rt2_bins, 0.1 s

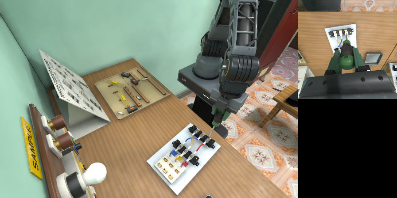R 366 293 1027, -2 3 -100, -16 99 3, 31. Base. Camera 796 447 1484, -41 -56 -72, -81 58 0

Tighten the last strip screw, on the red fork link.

0 128 128 125 128 129 108 196 128 128 128
